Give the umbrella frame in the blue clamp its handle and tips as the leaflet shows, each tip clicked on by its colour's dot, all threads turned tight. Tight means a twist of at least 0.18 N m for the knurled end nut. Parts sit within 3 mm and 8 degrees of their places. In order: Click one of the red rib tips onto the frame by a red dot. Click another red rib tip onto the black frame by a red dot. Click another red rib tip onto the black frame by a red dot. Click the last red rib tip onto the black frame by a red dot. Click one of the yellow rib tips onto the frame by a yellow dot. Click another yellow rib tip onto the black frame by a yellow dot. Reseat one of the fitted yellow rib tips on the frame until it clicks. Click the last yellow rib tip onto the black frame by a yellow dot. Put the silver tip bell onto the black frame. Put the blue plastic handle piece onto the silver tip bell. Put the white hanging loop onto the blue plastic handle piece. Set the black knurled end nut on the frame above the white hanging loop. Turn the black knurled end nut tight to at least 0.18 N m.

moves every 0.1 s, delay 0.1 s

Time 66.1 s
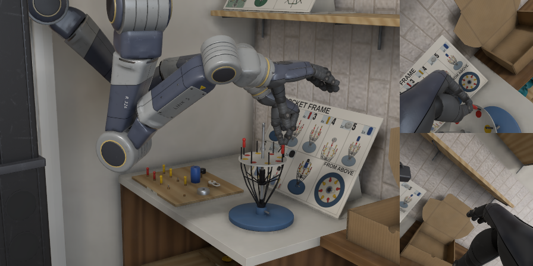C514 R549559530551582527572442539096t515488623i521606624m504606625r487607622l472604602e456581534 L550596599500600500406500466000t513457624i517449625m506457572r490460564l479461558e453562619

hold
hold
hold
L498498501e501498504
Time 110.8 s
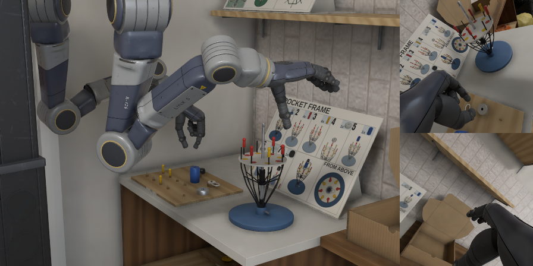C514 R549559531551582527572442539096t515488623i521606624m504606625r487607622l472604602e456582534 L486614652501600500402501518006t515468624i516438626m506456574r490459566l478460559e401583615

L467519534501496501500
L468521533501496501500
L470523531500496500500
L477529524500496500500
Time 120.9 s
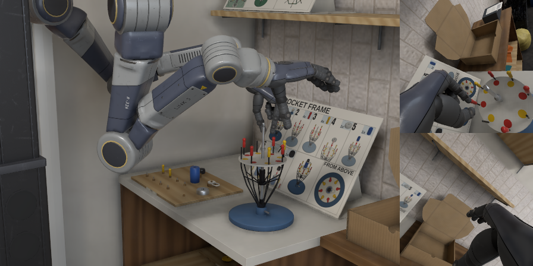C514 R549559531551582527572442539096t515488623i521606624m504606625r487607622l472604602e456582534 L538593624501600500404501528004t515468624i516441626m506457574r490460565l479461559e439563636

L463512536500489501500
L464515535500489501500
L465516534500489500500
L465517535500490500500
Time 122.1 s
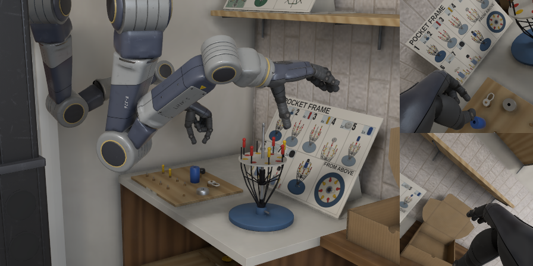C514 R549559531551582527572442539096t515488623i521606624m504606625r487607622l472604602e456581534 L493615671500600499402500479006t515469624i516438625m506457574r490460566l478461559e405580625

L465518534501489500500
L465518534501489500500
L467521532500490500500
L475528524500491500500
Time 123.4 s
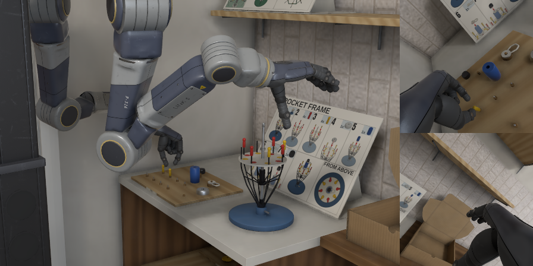C514 R549559531551582527572442539096t515488623i521606624m504606625r487607622l472604602e456581534 L473639691500600500410500457006t515469624i516438625m506457574r490460566l478461559e402581621

L497515500
L498513500t500495500i500502501
L500508500t500494500
L500503499i500504500
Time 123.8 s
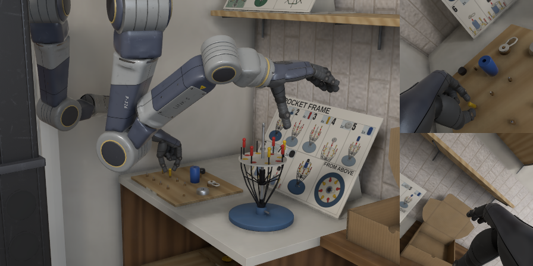C514 R549559531551582527572442539096t515488623i521606624m504606625r487607622l472604602e456581534 L473644691500600500410500457004t515467624i516438626m506457574r490460566l478461559e402581621

Lt500495500i500506500
Lt500495500i500506500
Lt500497500
Lt501495498i501505498r500500499
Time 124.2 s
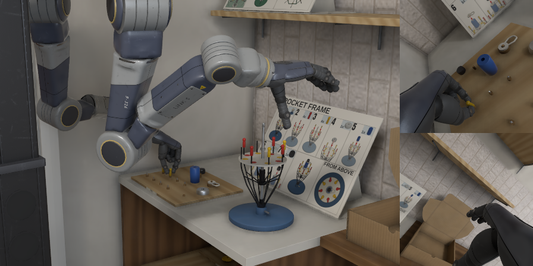C514 R549559531551582527572442539096t515488623i521606624m504606625r487607622l472604602e456581534 L473645691500600500410500457000t515463625i516443627m506457574r490460566l478461559e402581621

L499499499t501490496i502510496m500500497r500500497l501500498
L499491499t502485494i503514494
L500481499m500500497r500500497l501500497
L502467495i502515494m500500497r500500497
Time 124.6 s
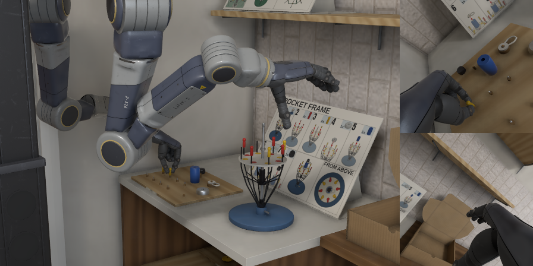C514 R549559531551582527572442539096t515488623i521606624m504606625r487607622l472604602e456581534 L473642691500600500410500457000t515461624i517444626m506457571r490460564l479461557e402581621

L506457489t501486495m500500497r500500497l500500498e496501497
L513458478m500500497r500500497l500500498
L519466467
L524472459t502486495m500500497r500499497l500499498
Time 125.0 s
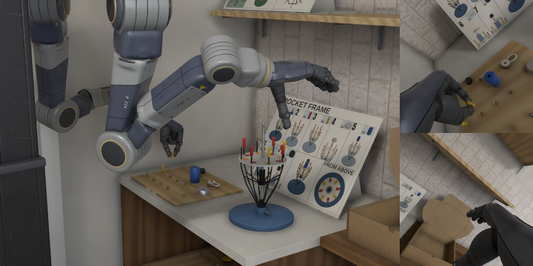C514 R549559531551582527572442539096t515488623i521606624m504606625r487607622l472604602e456581534 L477626684500600501410500457000t515461624i516444625m506456568r490460560l479461555e401582617

L525474458
L525474458m500500497r500499498l500499498
L525475458
L525475458m500499498r499499498l500499498
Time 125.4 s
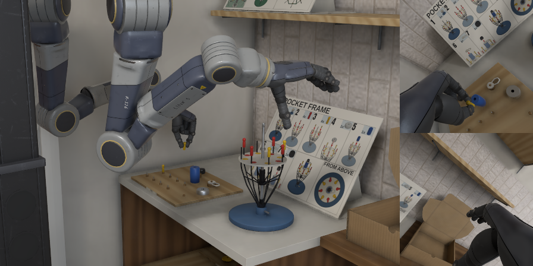C514 R549559531551582527572442539096t515488623i521606624m504606625r487607622l472604602e456581534 L489613664500600501410500457000t515461624i516444625m506456565r490459558l479459552e403583613

L524475457
L524475458
L525475458m500499499r500498499
L525475458e517494520
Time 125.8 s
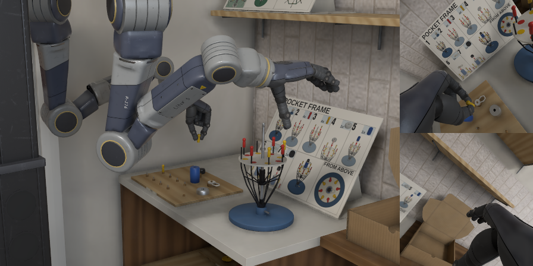C514 R549559531551582527572442539096t515488623i521606624m504606625r487607622l472604602e456581534 L498604648500600501410500457000t515461624i516444625m507455564r490458556l478458551e407582616

L525476458
L525478457
L525480456
L526485455499500500500
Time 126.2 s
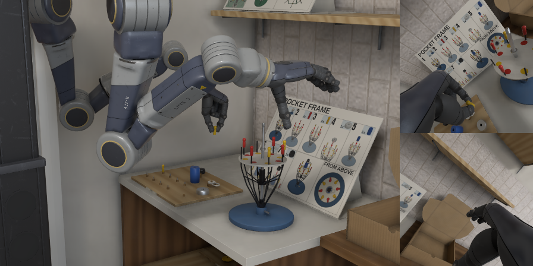C514 R550559531551582527572442539096t515488623i521606624m504606625r487607622l472604602e456582534 L509594629500600501410500457000t515461624i516444625m507454563r490457556l478458551e418579623

L527490454
L526497455t502488496i502512496
L523503460t502487495i502513495
L514510475t502488496i502512496e513495497
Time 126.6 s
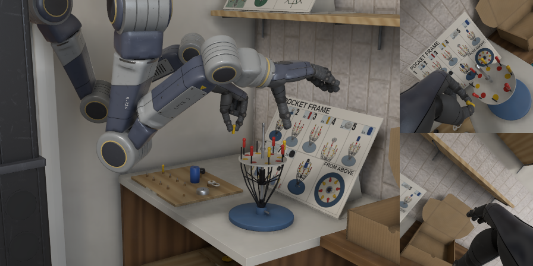C514 R550559530551582527572442539096t515488623i521606624m504606625r487607622l472604602e456582534 L522591608499600500410499457000t515461624i516444626m507454563r490457556l478458551e433574623

L504514491t501492498i501508497e500500499
L499511500t501494499i501507498
L498504501t501494498m500501501r500500501l500500501
Lr500501502
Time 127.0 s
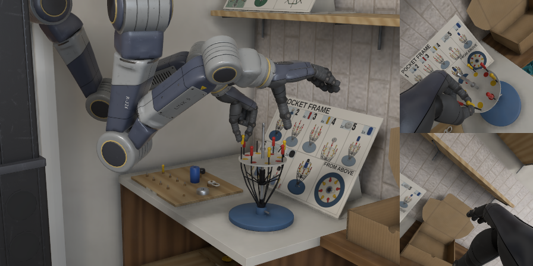C514 R549559531551582527572442539096t515488623i521606624m504606625r487607622l472604602e456581534 L524596606500600500410500457000t515462625i516443626m507455563r490457556l478458551e433574623

Lm500501502
hold
hold
hold
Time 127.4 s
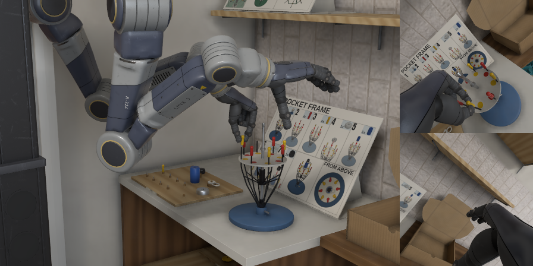C514 R550559530551582527572442539096t515488623i521606624m504606625r487607622l472604602e456581534 L524596606500600500410500457000t515462624i516443626m507456565r490458557l478458552e432574623

L498499501
hold
hold
hold
L499502500
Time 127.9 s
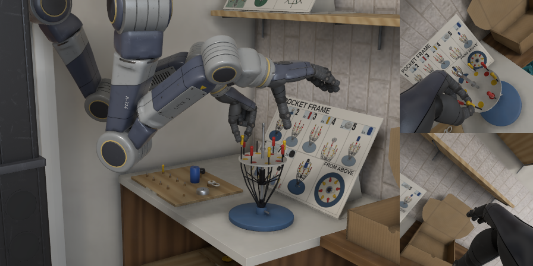C514 R550559531551582527572442539096t515488623i521606624m504606625r487607622l472604602e456581534 L523595606500600500410500457000t515462624i516443626m507456565r490458557l478458552e432574623

L498505500
L498506500
L498505500
L498504500
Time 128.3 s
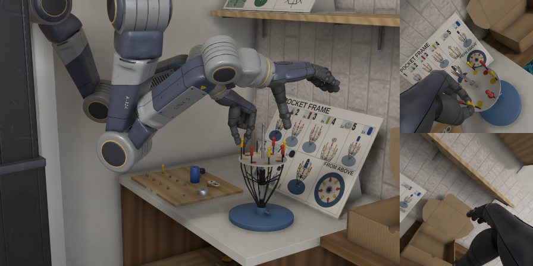C514 R550559531551582527572442539096t515488623i521606624m504606625r487607622l472604602e456581534 L523598606500600500410500457000t516459623i517447625m507456565r490458557l478458552e431575622

L498504499
L499503499t500495498i501505498
Lt499500501i500500501m500501509r500502509l501503508
Lt499499501i500502501
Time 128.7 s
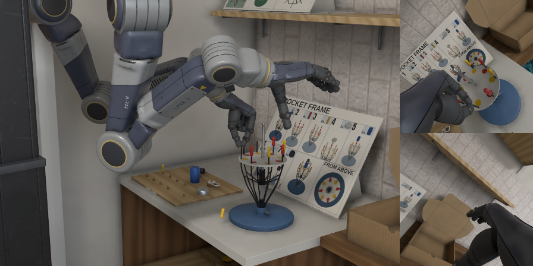C514 R550559530551582527572442539096t515488623i521606624m504606625r487607622l472604602e456581534 L523599606500600500410500457000t515459623i517447625m507456567r490459559l478459553e430575622

hold
Lt501497499i501505498r500500502
Lt501490497i502511496m500500498r500500498l500499498
Lt501493498i501507498m500500497r500500497l501500497
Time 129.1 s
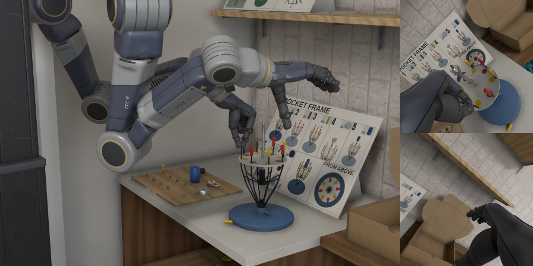C514 R550559531551582527572442539096t515488623i521606624m504606625r487607622l472604602e456581534 L523599606500600500410500457000t515459624i517448625m507457573r490460565l479461559e430575622

Lt501495499i501505499m500500497r500500497l501500497
Lm500500497r500500497l501500497
Lt500495498m500500497l500499498
Lt500495498r500499498
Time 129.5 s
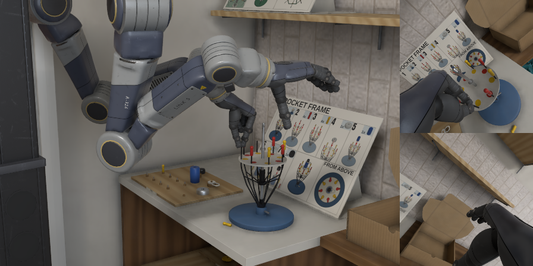C514 R550559531551582527572442539096t515488623i521606624m504606625r487607622l472604602e456581534 L523599606500600500410500457000t515459625i517448626m507457569r490460562l479461555e430575622

hold
hold
hold
Li500504498
L497496499t500496499i500503499
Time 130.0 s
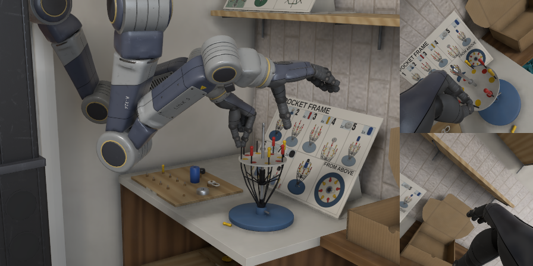C514 R550559531551582527572442539096t515488623i521606624m504606625r487607622l472604602e456581534 L523599606500600500410500457000t515460624i517449626m507457568r490459561l479460555e430575622

L493490498500498500500t500500499i500498500m500500502r500500502l500500502
L486490495500494500500t500504499i499490501m500500505r500501503l500501504
L477496490500489500500t500505499i499490501m500500506r500502503
L473504487500485499500t500504500i499491501r500501503l500500502
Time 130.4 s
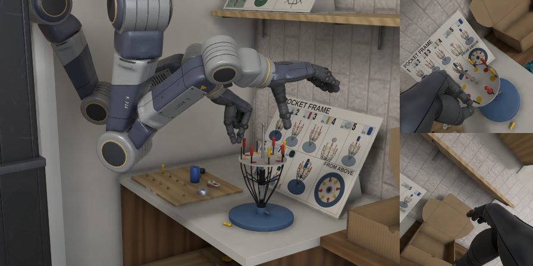C514 R550559531551582527572443539096t515488623i521606624m504606625r487607622l472604602e456581534 L518596604500600500414500449000t515463624i517446626m507457573r490460564l479461558e429577620

L474508487499483498500i499495499l500500501
L479513489498483497500
L487518493498483496500t501499500i500498499r500499501
L493521496497484494500
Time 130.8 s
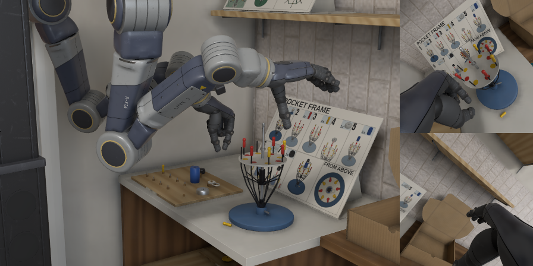C514 R549559530551582527572442539096t515488623i521606624m504606625r487607622l472604602e456581534 L509602599505600498430502429001t515466624i516442625m507457574r490460566l478461559e422581614

L497523497496485493500t500499500
L498524498496485493500t500499500i500501500
L498524498496484492500
L498524498496484492500
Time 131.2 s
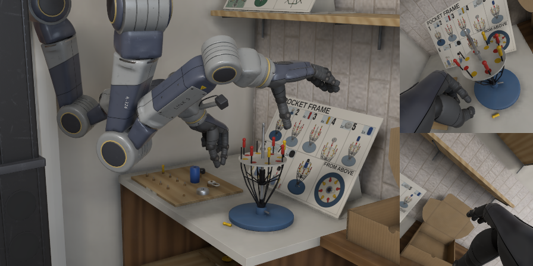C514 R550559531551582527572443539096t515488623i521606624m504606625r487607622l472604602e456581534 L509612598517598494449504414000t515465624i516442626m507457574r490460566l478461559e416583609

L498524498496484492500
L499524498497484492500
L499524497497485492500
L498523497496485492500
